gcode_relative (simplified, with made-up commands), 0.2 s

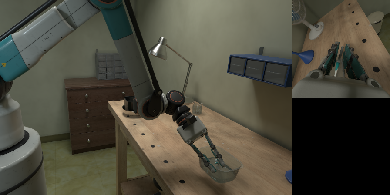R 314 -607 90, -42 -71 -57, -36 70 -62, 21. Camera -295 -606 480, 89 35 -30, 38 -92 4

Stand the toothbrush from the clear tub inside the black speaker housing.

G91 G1 X0.0 Y0.0 Z0.0 A0.0 B0.0 C0.0 S0.0
